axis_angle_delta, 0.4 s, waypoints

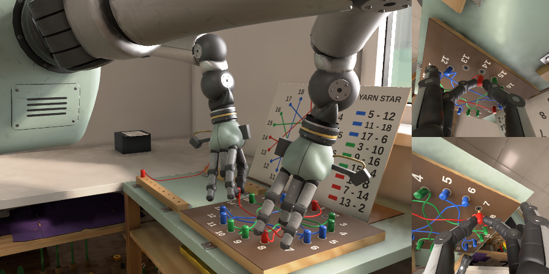R 372 -340 65, -15 22 -96, -94 -34 7, 7, tips 0 -14 144, 23 79 145, 0 11 146, -23 77 145. L 442 -145 64, 2 -27 -96, 94 32 -7, 7, tips 0 12 145, 23 -84 143, 0 -12 146, -23 -78 145. Base. Camera -129 -716 313, 63 76 -17, 77 -64 0

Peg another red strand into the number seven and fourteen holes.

right position: 0.1 0.1 -0.4; gripper: 0.0; thumb: 0.0 0.9 -0.4; index: 0.0 0.0 0.0; middle: 0.0 -1.5 -0.7; ring: 0.0 0.1 0.0
left position: 0.1 0.0 -0.6; gripper: 0.0; thumb: 0.0 -1.1 -0.4; index: 0.0 -0.5 -0.3; middle: 0.0 1.7 -0.7; ring: 0.0 0.0 0.0
